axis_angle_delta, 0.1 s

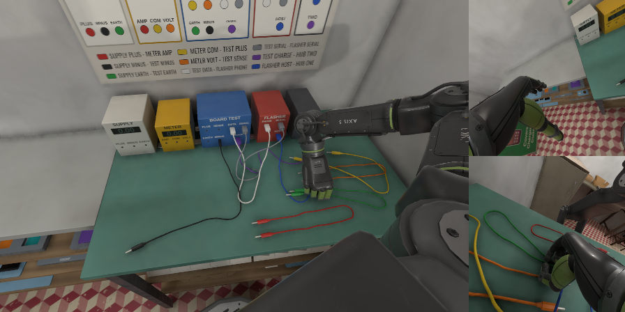R 265 -438 -4, -10 -18 -98, -89 46 0, 0, tips 18 31 106, 20 49 107, 6 43 74, -10 40 66, -21 39 59. L 332 326 259, 0 0 -100, -100 0 0, 96, tips 15 12 123, 21 -106 124, 4 -106 125, -13 -107 122, -28 -104 102. Base. Head -29 49. Camera 88 -38 577, 57 -32 -76, -49 -87 0

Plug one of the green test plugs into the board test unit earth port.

right position: 0.1 0.0 -0.1; rotation: 0.47 0.86 0.20 0.1; thumb: 0.1 1.3 -0.5; index: 0.2 -0.9 -0.6; middle: 0.0 0.0 -0.3; ring: 0.0 0.0 -0.3; little: 0.0 0.0 -0.2
left position: 0.0 0.0 0.0
base: 0.0 0.0 0.0
